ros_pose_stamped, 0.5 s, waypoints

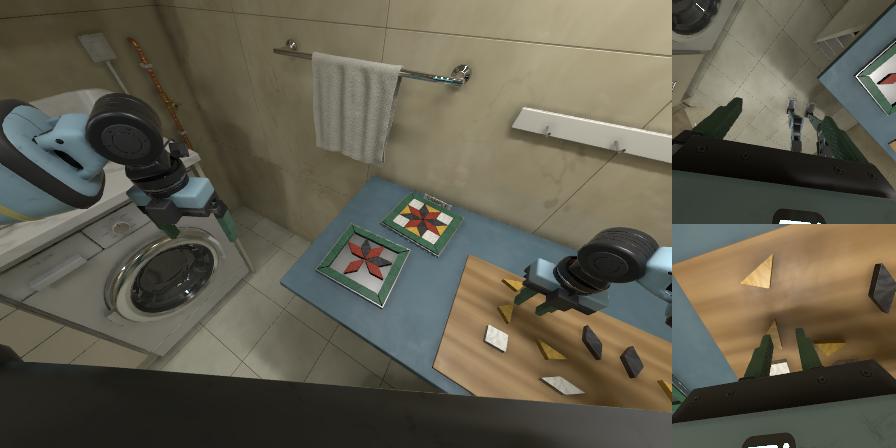R 402 -427 846, 1 0 -100, -51 -86 -1, 33. L 432 286 1011, 0 0 -100, 0 -100 0, 110. Base. Camera 171 5 1353, 66 4 -75, 7 -100 0
right_pose: {position: {x: 0.4020, y: -0.4268, z: 0.8460}, orientation: {x: -0.964, y: 0.265, z: -0.005, w: 0.002}}
right_gripper: {position: 0.0326}
left_pose: {position: {x: 0.4321, y: 0.2864, z: 1.0105}, orientation: {x: 1.000, y: 0.000, z: 0.000, w: 0.000}}
left_gripper: {position: 0.1100}
base: {forward: 0.0000, left: 0.0000, turn_left: 0.000}

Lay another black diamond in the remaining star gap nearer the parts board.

right_pose: {position: {x: 0.3161, y: -0.6089, z: 0.8427}, orientation: {x: -0.888, y: 0.460, z: -0.003, w: -0.001}}
left_pose: {position: {x: 0.4320, y: 0.2864, z: 1.0106}, orientation: {x: 1.000, y: 0.000, z: 0.000, w: 0.000}}
base: {forward: -0.0002, left: -0.0001, turn_left: 0.000}
